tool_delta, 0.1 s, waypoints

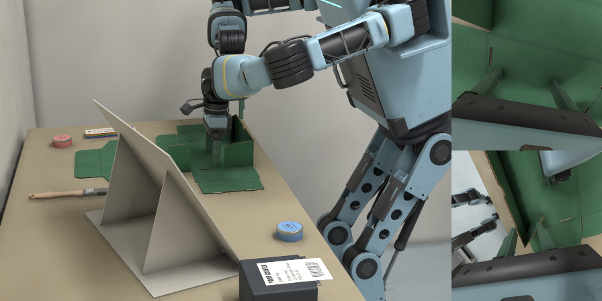R 10 584 1978, 0 100 -9, -100 -1 -8, 40. L -46 656 1837, -9 100 -1, -18 0 98, 99. Base. Camera 671, 0 33 94, 100 1 0

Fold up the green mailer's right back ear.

R490546475498495534516 L499498510501499501501 B500500500
